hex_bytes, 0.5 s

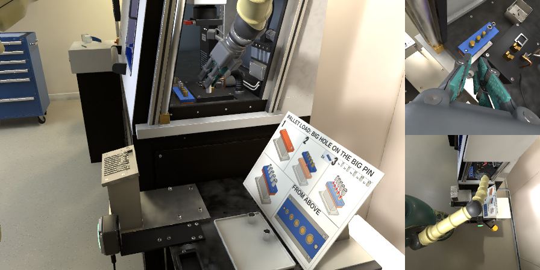R 18 250 993, -48 76 45, 69 0 73, 16. Camera 630, 0 41 91, 100 0 0

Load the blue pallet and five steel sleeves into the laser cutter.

BBB8D7B45800800800ECF
